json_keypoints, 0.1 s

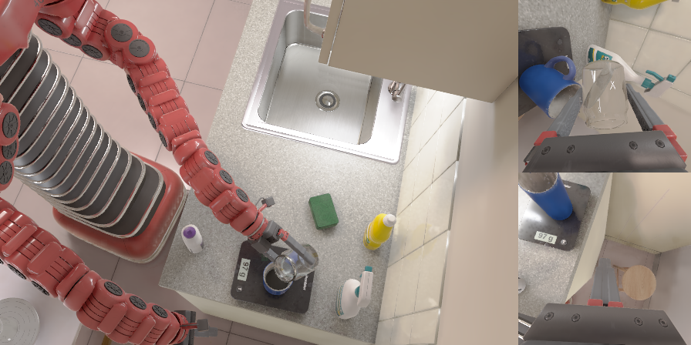R 730 -365 110, 47 18 -87, 36 -93 0, 0. L 864 -134 168, 86 -19 -48, 52 33 79, 75. Camera 843 -366 1355, -13 33 -94, 92 39 1
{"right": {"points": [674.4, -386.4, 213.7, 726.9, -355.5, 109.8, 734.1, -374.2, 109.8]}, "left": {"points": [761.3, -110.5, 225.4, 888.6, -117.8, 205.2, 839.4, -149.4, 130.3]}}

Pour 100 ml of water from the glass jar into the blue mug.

{"right": {"points": [674.2, -386.3, 213.8, 726.7, -355.4, 110.0, 733.9, -374.2, 110.0]}, "left": {"points": [763.0, -107.6, 228.5, 887.4, -118.1, 203.3, 842.3, -147.6, 137.3]}}
